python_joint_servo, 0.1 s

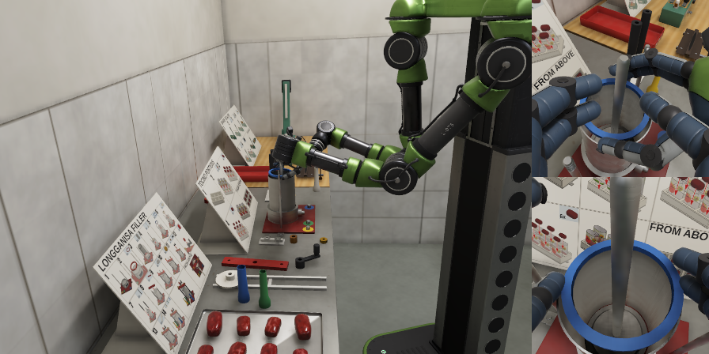R joints 45 -13 120 65 -94 30, 486 -371 1005, 89 -6 -46, -1 -99 12, 85, tips 0 -51 145, 12 48 147, -12 53 146. L joints -37 30 74 72 -96 30, 482 -323 1077, 8 -90 -42, -100 -9 0, 29, tips 0 24 146, 12 -22 147, -12 -22 147. Torso joints 687. Base. Camera 870 1117 1567, -20 -91 -36, -97 23 -5
right.servo_j([0.787, -0.229, 2.089, 1.131, -1.632, 0.518])
right.gripper.move(0.085)
right.move_thumb(0.000, -0.051, 0.145)
right.move_index(0.012, 0.048, 0.147)
right.move_middle(-0.012, 0.053, 0.146)
left.servo_j([-0.638, 0.528, 1.293, 1.255, -1.667, 0.522])
left.gripper.move(0.029)
left.move_thumb(0.000, 0.024, 0.146)
left.move_index(0.012, -0.022, 0.147)
left.move_middle(-0.012, -0.022, 0.147)
torso.move(0.687)
base.move(0.000, 0.000, 0.000)

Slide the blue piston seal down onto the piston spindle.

right.gripper.move(0.069)
right.move_thumb(0.000, -0.050, 0.145)
right.move_index(0.012, 0.047, 0.147)
right.move_middle(-0.012, 0.049, 0.146)
left.servo_j([-0.647, 0.541, 1.259, 1.251, -1.652, 0.505])
left.gripper.move(0.028)
left.move_index(0.012, -0.021, 0.147)
left.move_middle(-0.012, -0.021, 0.147)
